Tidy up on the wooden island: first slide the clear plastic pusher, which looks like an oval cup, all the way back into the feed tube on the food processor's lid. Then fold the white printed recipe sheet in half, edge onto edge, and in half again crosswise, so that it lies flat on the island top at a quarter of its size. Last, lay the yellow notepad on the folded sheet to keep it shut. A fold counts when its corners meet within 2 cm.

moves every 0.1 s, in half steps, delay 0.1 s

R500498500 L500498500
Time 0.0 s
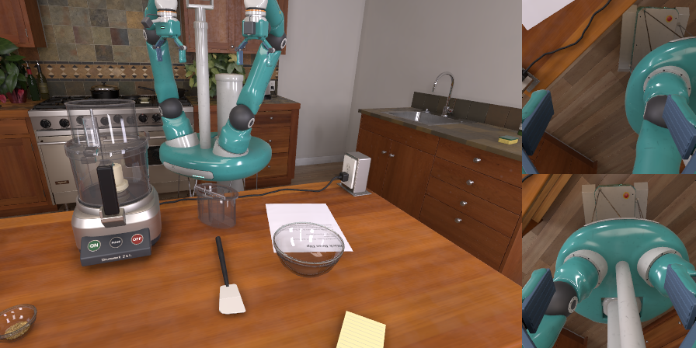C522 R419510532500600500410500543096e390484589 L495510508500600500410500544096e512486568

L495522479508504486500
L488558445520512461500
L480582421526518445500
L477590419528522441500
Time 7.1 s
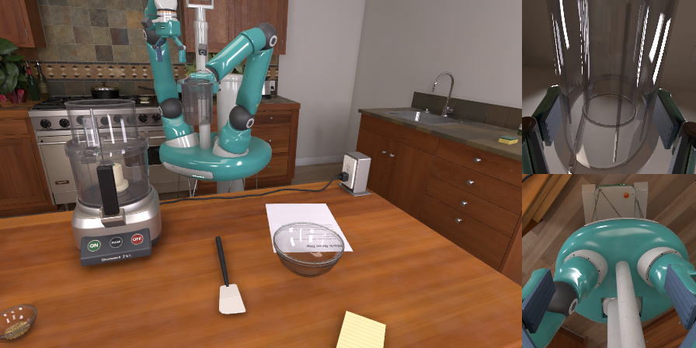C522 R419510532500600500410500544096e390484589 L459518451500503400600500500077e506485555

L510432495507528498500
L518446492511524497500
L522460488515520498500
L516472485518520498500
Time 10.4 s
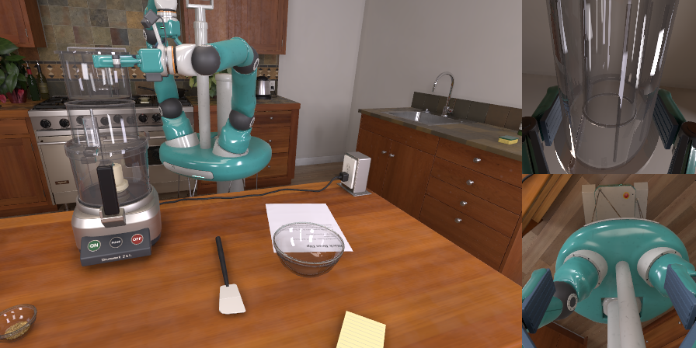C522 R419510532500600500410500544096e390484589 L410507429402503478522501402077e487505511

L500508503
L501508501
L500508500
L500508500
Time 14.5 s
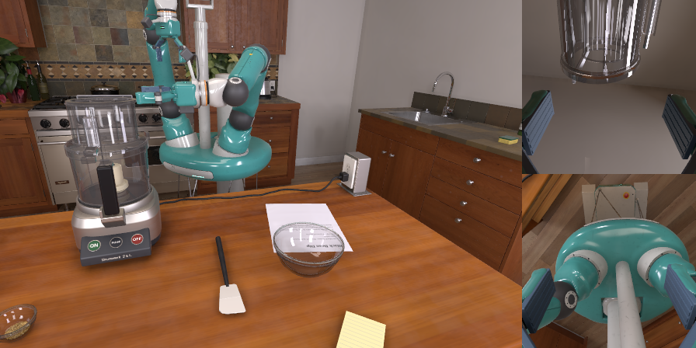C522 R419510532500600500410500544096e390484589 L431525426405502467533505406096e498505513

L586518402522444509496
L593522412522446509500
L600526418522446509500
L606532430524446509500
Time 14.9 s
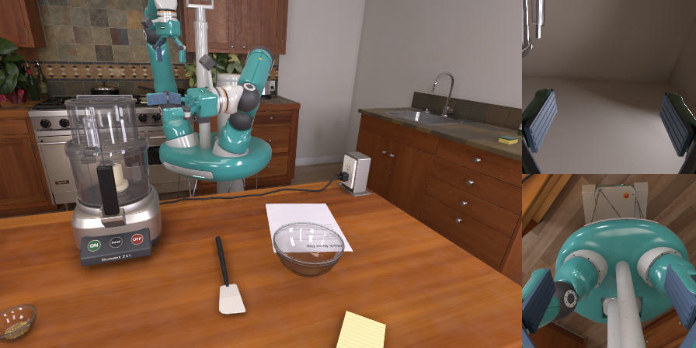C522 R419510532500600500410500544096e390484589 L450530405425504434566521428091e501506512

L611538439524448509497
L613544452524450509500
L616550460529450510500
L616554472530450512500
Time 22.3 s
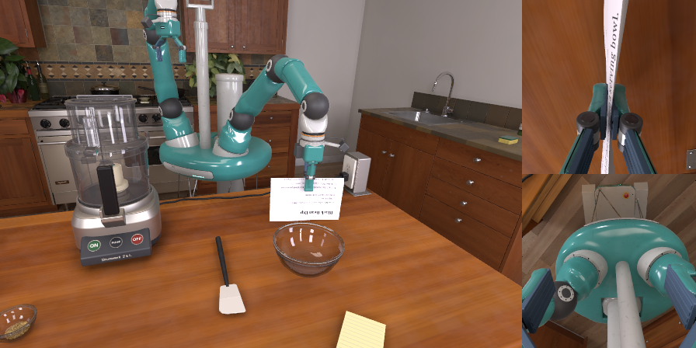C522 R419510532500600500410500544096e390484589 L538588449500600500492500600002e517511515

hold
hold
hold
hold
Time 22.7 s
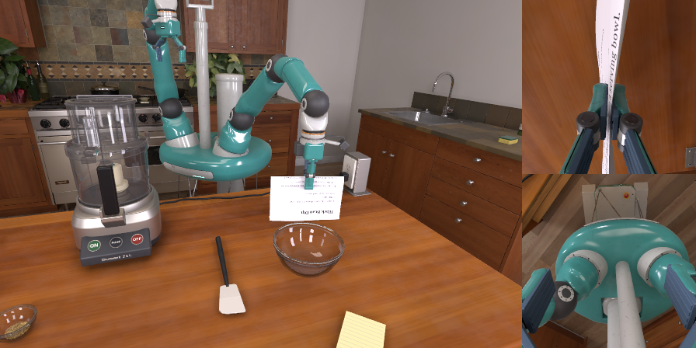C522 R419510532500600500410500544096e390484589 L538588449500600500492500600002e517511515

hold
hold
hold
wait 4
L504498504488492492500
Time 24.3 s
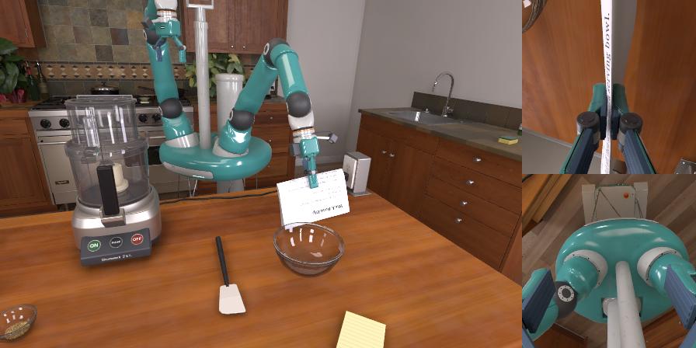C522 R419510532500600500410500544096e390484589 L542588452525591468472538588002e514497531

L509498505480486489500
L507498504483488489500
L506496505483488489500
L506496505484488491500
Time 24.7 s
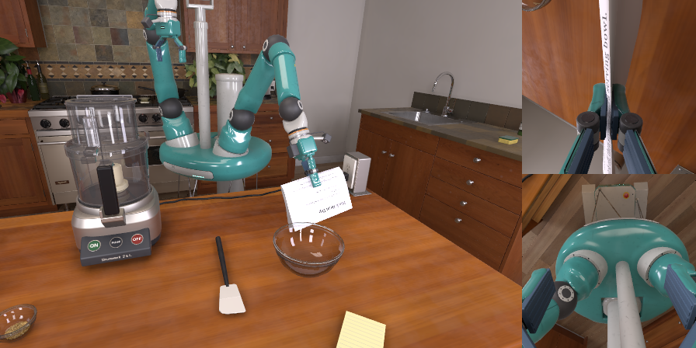C522 R419510532500600500410500544096e390484589 L543588453534584459467552579002e513496534

L506498505484488491500
L509498505483486489500
L509496505481486491500
L509496508480486489500
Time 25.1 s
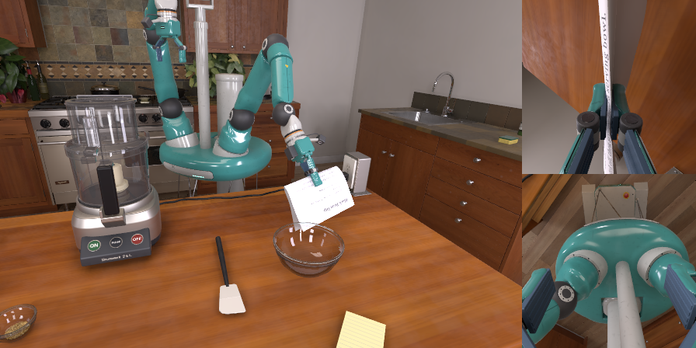C522 R419510532500600500410500544096e390484589 L545588455546575452465565567002e513495534

L510496510477484487500
L509496508473482485500
L509498508473480485500
L506500508474482487500
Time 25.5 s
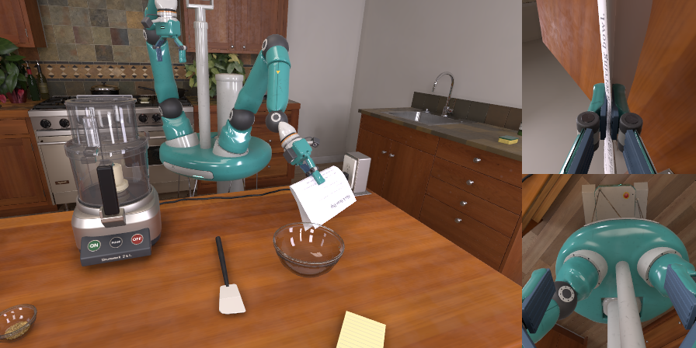C522 R419510532500600500410500544096e390484589 L547588457559560446464579550002e513496531

L503504511477484487500
L495518517478486488500
L485530519481488491500
L477542519487490493500
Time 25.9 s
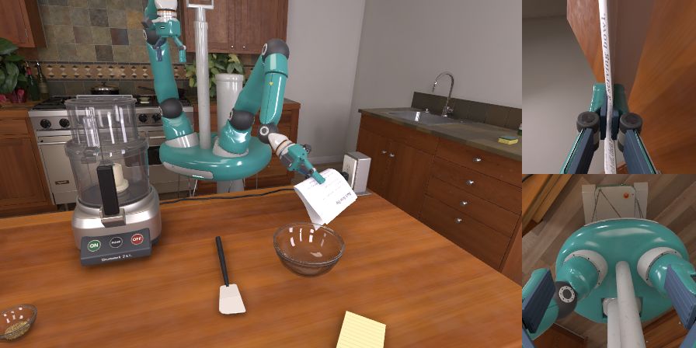C522 R419510532500600500410500544096e390484589 L546591460570545445467589531002e513502523

L471552522491492495500
L468556525494494495500
L470556524496496496500
L472554521496498499500
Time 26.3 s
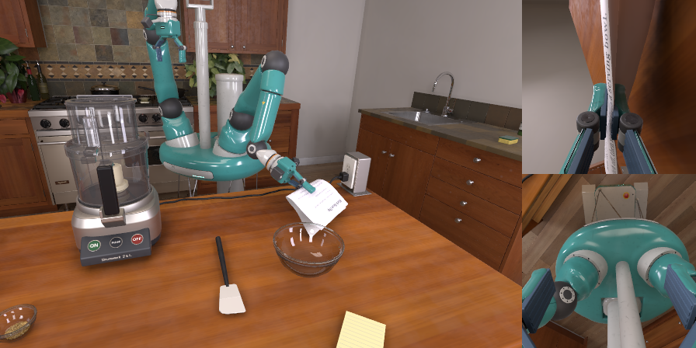C522 R419510532500600500410500544096e390484589 L541601464574539446469592524002e512510513

L477554519
L478554518
L481548515501500501509
L490522507507498510500
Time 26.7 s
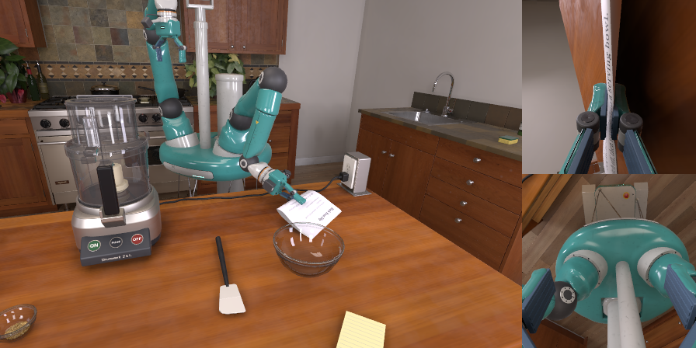C522 R419510532500600500410500544096e390484589 L535615468575538446470593522002e510525501

L503496500515498519520
L508484497516500523500
L511486497518500525515
L512488492518500525500
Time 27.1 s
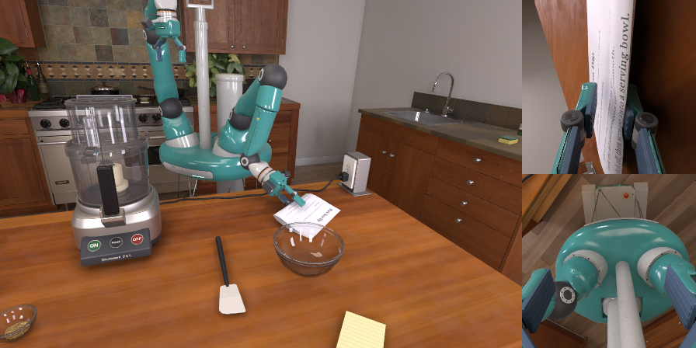C522 R419510532500600500410500544096e390484589 L535616468569553451457585531024e512514510

L514488491518500525517
L514490491518500525500
L514492491516500523500
L508494494510502515500
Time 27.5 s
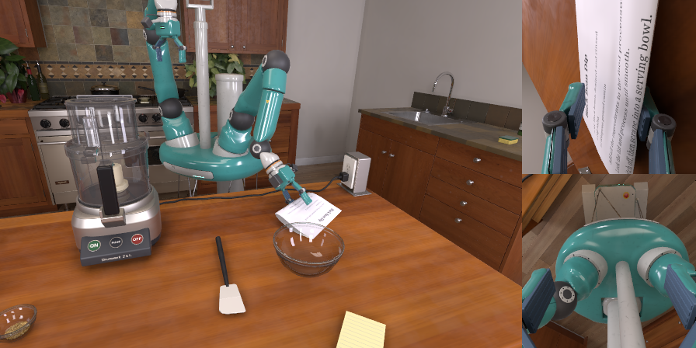C522 R419510532500600500410500544096e390484589 L538614467559569458444573540045e513507517

hold
hold
L500498500
hold
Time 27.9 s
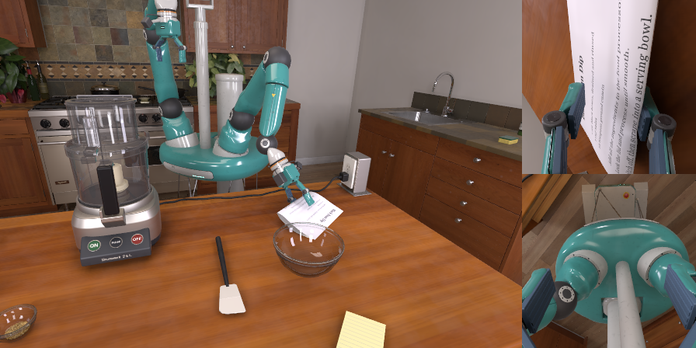C522 R419510532500600500410500544096e390484589 L539613466554574461440567544044e514505520

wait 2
L483476512
L468454522497498500500
L466448525497494503500
L473454524500488506500
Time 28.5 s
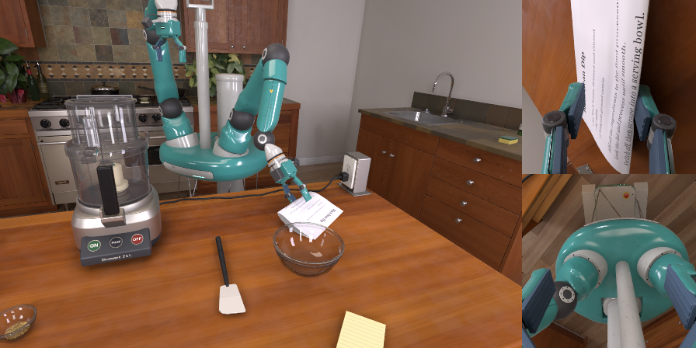C522 R419510532500600500410500544096e390484589 L534607469554574461439567543045e511500525

L485466513499476513500
L496476504497460521500
L503482500497450527500
L506484497495446528500
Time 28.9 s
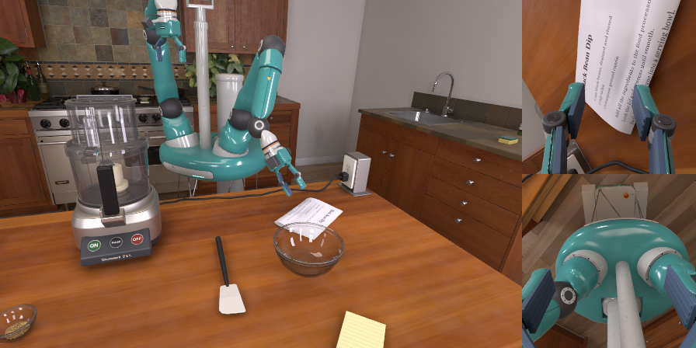C522 R419510532500600500410500544096e390484589 L531601471553580472424559526045e509496530

L507486495494444530500
L507488498495444531505
L507492498495444531500
L506498497497444530515
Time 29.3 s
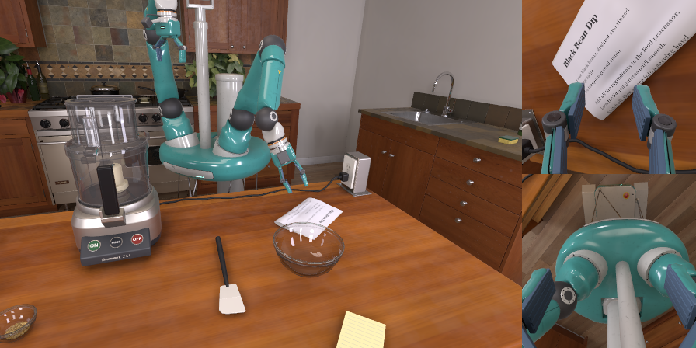C522 R419510532500600500410500544096e390484589 L533598470541590489409540488046e510497529

L506504497497444530500
L506508497494444530511
L504510496494444530500
L504510496494444530515
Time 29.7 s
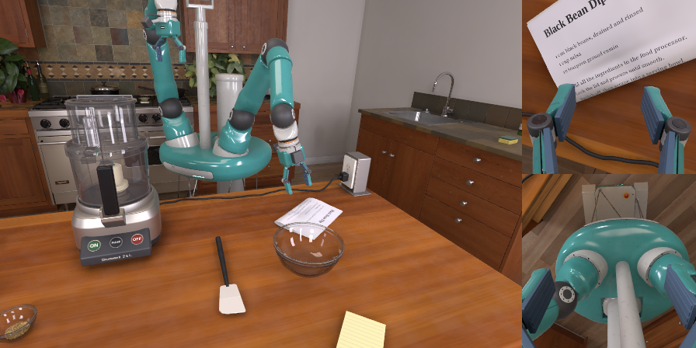C522 R419510532500600500410500544096e390484589 L534599469522597499416519448069e514500526

L504512496494446530500
L505510494495450528500
L504504498498468517500
L501500501
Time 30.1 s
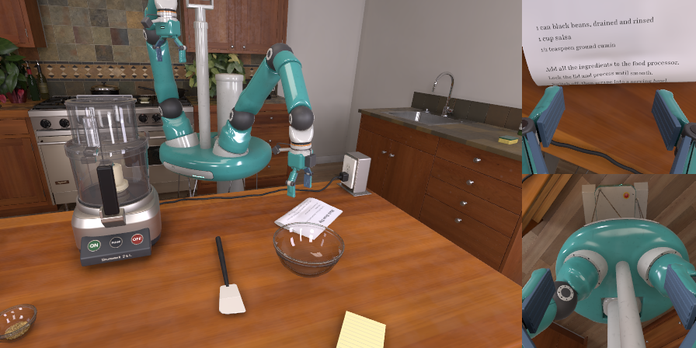C522 R419510532500600500410500544096e390484589 L535602468501600501440501420080e518503525

hold
L500498500500500500500
L500498500
L499502501
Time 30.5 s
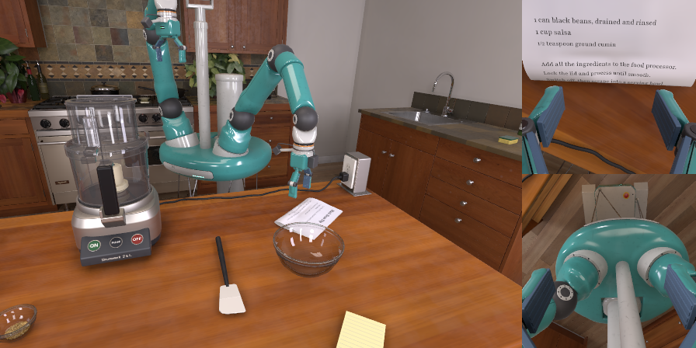C522 R419510532500600500410500544096e390484589 L535602468500600500442500418080e518503525

L494526503
L489552503
L487562505499498501500
L490556505
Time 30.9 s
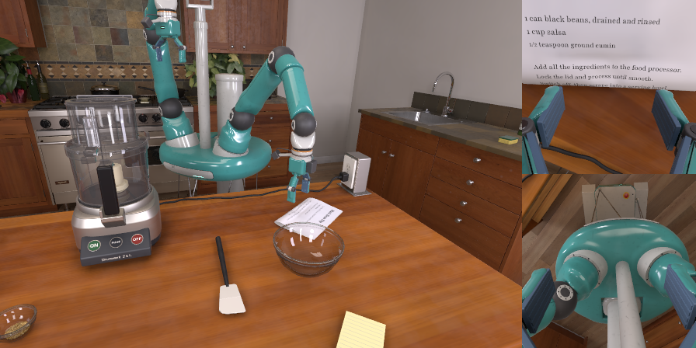C522 R419510532500600500410500544096e390484589 L534608468500600500442500418080e518506523

L494544503
L497534503
L499522501
L500514500
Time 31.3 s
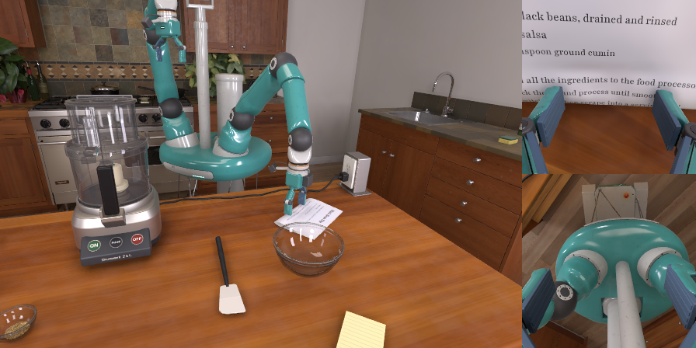C522 R419510532500600500410500544096e390484589 L532620469500600500443500418080e520511518

L500506500
hold
L500502500500500500495
hold
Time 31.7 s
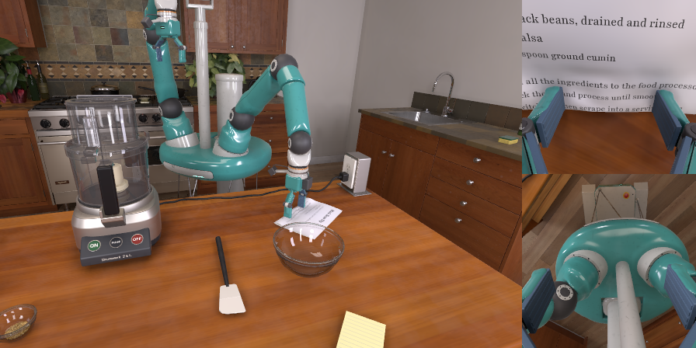C522 R419510532500600500410500544096e390484589 L532621469500600500443500418080e520511518

hold
hold
L500504500501500501493
hold
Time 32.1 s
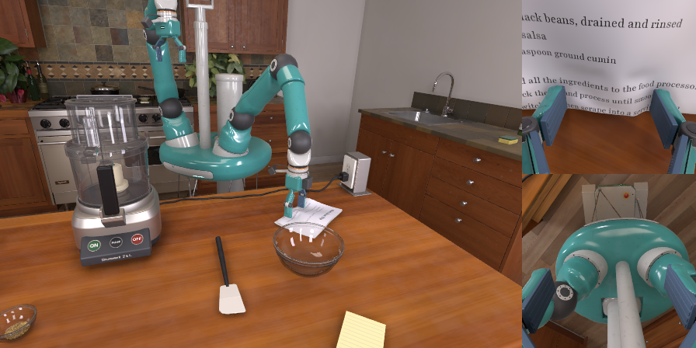C522 R419510532500600500410500544096e390484589 L532621469500600500443500418076e520511518

hold
hold
L499506501500500500490
L499504501500500500490
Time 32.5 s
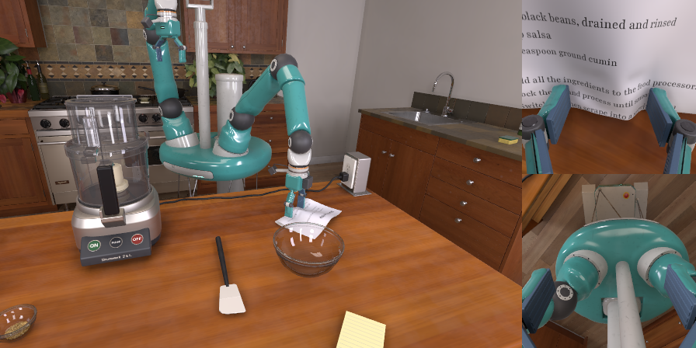C522 R419510532500600500410500544096e390484589 L532620469500600500443500418070e520511518

L499504501501500501490
L500504500501500501492
L499502501500500500490
L499502501500500500490
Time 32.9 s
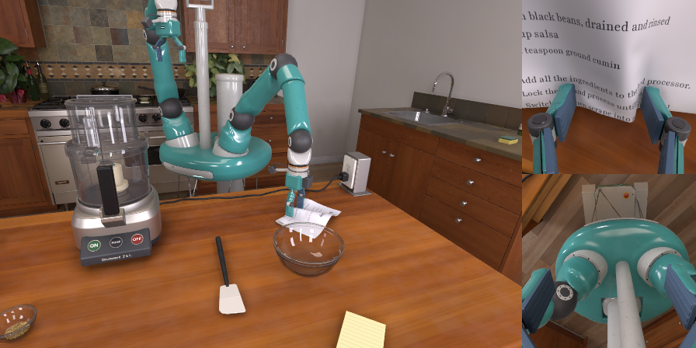C522 R419510532500600500410500544096e390484589 L532619469500600500443500418054e520510518

L500502500501500501494
L500504500
hold
hold
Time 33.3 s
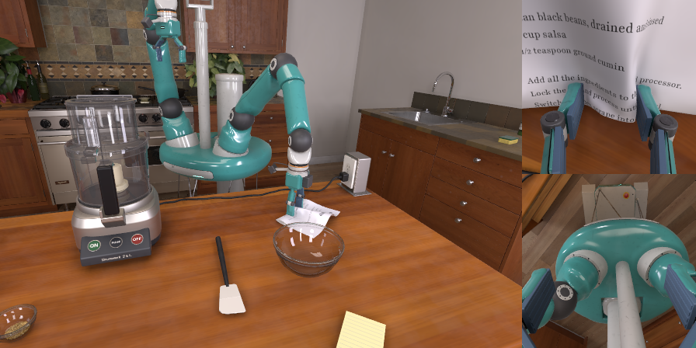C522 R419510532500600500410500544096e390484589 L532619469500600500443500418046e520510518

hold
L500504503500500500490
L500504503500500500490
L500504500
hold
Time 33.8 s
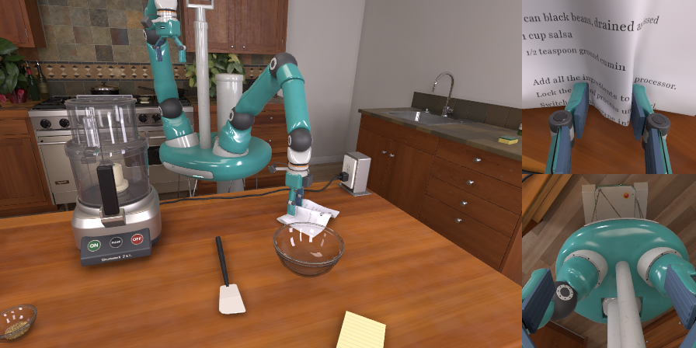C522 R419510532500600500410500544096e390484589 L532619469500600500443500418037e520510519

L500502500501500501490
L500494500
L500492500500500500490
L500490500499500501490
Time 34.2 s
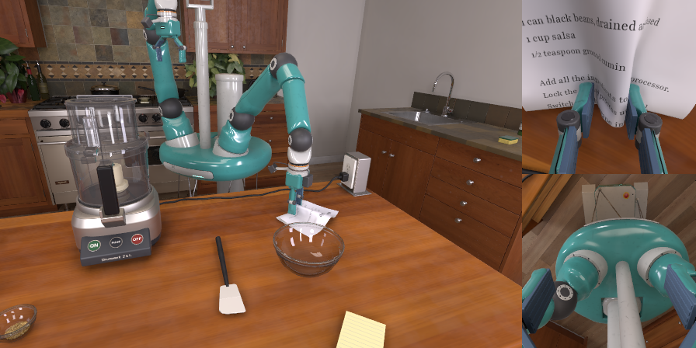C522 R419510532500600500410500544096e390484589 L532618469500600500443500418025e520510519

L499492501499500501490
L501494501500500500492
L500480500500502500494
L500448500
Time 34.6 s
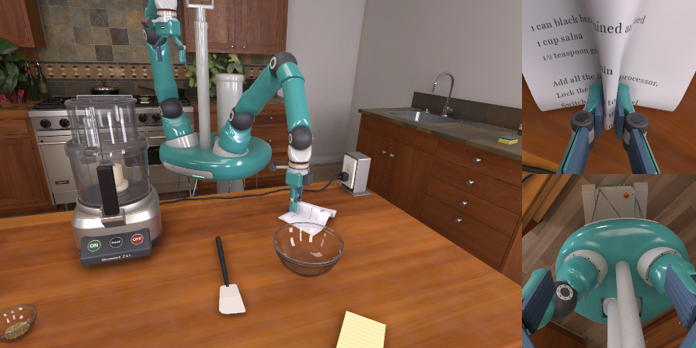C522 R419510532500600500410500544096e390484589 L532617469499600500443500418008e520509519

L500426500500500500500
L500420503
L499422501
L500422500500500500495
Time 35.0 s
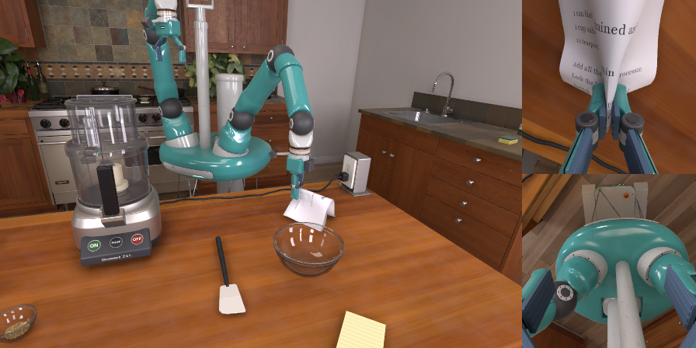C522 R419510532500600500410500544096e390484589 L532601469500600500443499418003e516501527

L500440500
L501472501
hold
L500500500
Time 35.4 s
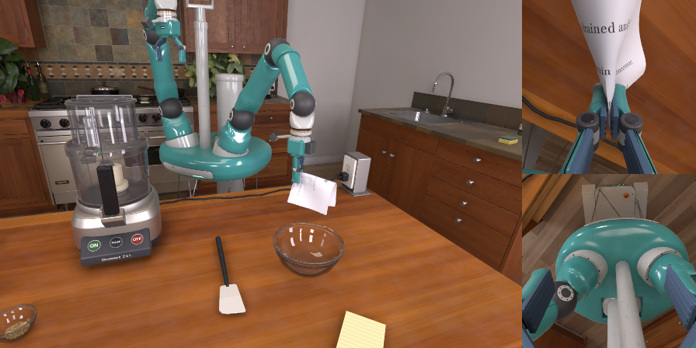C522 R419510532500600500410500544096e390484589 L532592469500600499443499418002e515499530

hold
hold
hold
hold
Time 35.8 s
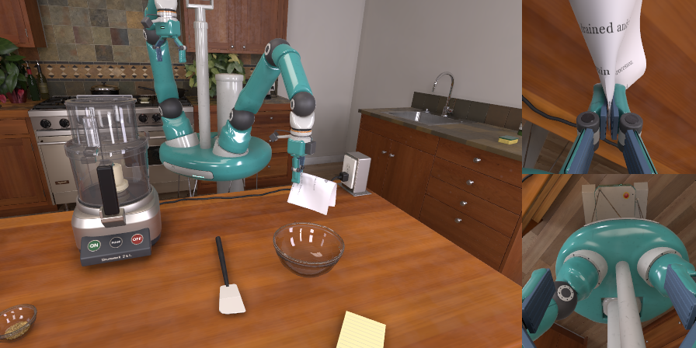C522 R419510532500600500410500544096e390484589 L532592469500600500443500418002e515499530

L502498504511504491500
L500496508522508479500
L500494508524508474500
L502494510524510474500
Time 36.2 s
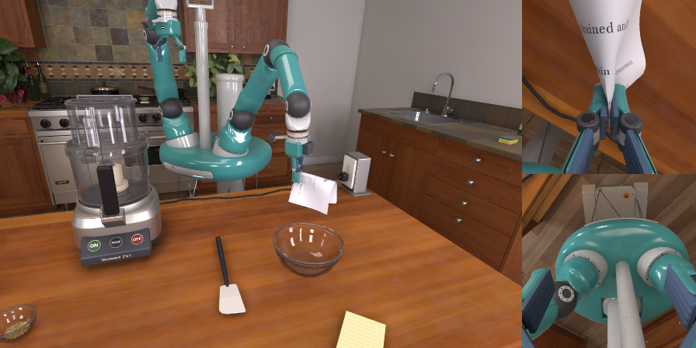C522 R419510532500600500410500544096e390484589 L532591470512599512440517422002e513500526

L503494511526510475500
L502494510524508474500
L502494510524508474500
L502494510526510475500
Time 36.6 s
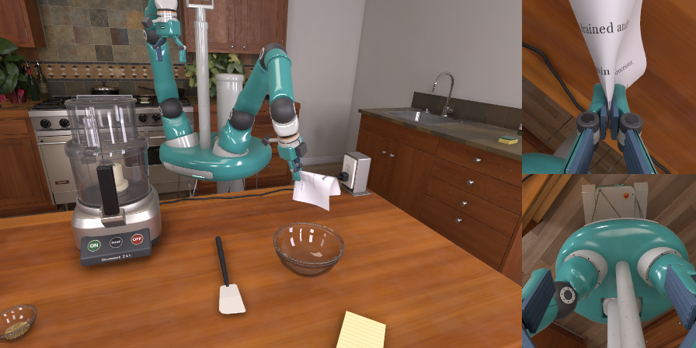C522 R419510532500600500410500544096e390484589 L533590472532590528441543431002e510504519

L502494510525510476500
L500494511523510475500
L499494510524510474500
L500494508526508475500
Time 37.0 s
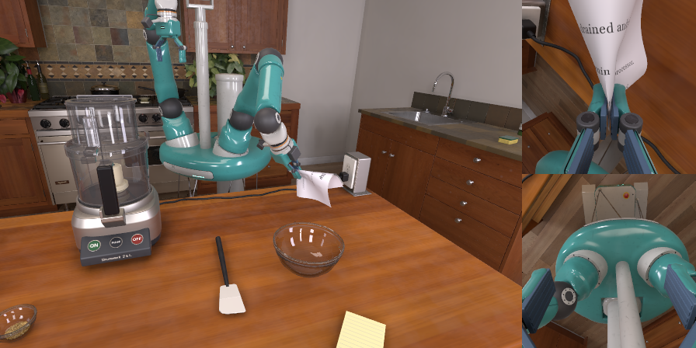C522 R419510532500600500410500544096e390484589 L533589474551576541446565446002e506508512

L500494508526508475500
L502494510524510474500
L500494508523510475500
L496498504523508478500
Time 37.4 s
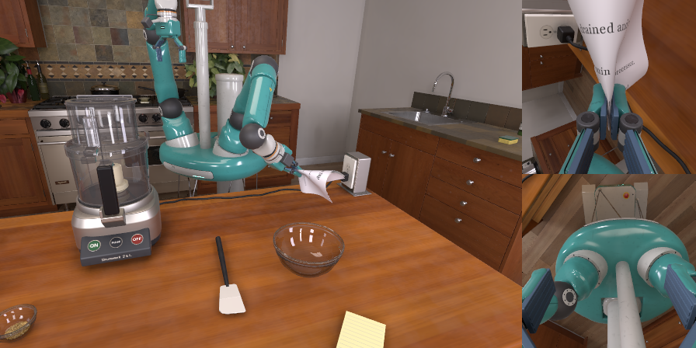C522 R419510532500600500410500544096e390484589 L533589476566556549457583463002e502514506

L489514498519506482500
L481530491514506485500
L474542484511504488500
L468552481507502493500
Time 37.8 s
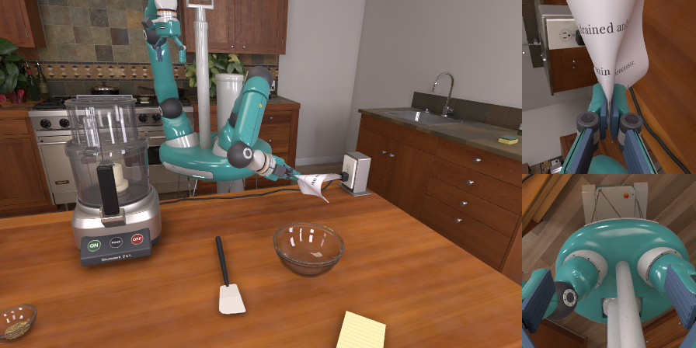C522 R419510532500600500410500544096e390484589 L530593475574543552466590474002e499521500

L467556480505502494500
L468556479504502496500
L471556481503502497500
L474554484
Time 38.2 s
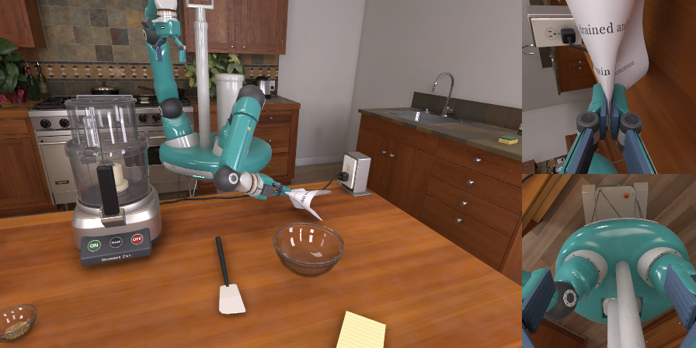C522 R419510532500600500410500544096e390484589 L522608469576537553470593479002e492538490

L478552485
L480548487499500501510
L491524495492500512500
L503496503487502520521
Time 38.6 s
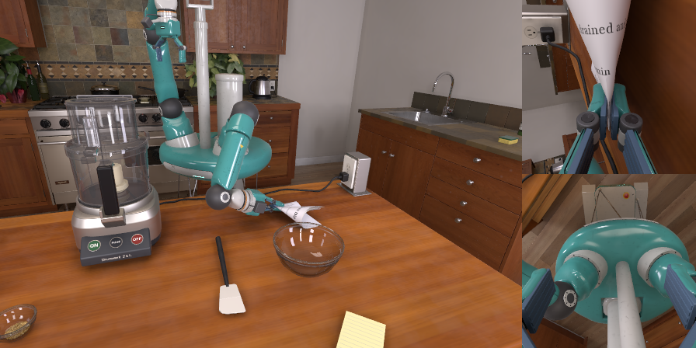C522 R419510532500600500410500544096e390484589 L518617467575541552467591477002e489545488

L509482508483502525500
L510484510483500525526
L512486508483500525500
L513490509484500526513
